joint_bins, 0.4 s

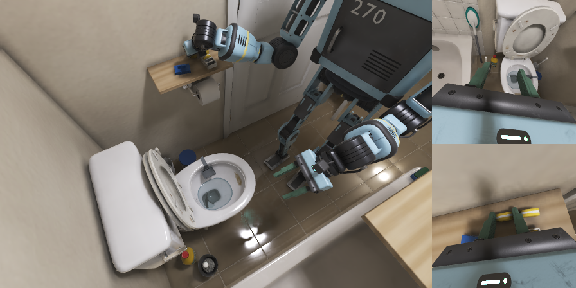R joints 30 -4 31 98 127 96 58, 373 -531 906, -14 -63 -76, -98 21 0, 35. L joints 16 -6 -7 102 12 -63 159, 521 111 884, 70 -33 -64, -43 -90 -1, 60. Torso joints 517. Base. Camera 806 150 1505, -31 -39 -87, -77 64 -1

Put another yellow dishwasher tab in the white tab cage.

129 114 116 158 112 147 112 70 128 128 128 128 128 128 128 139 128 128 128 128
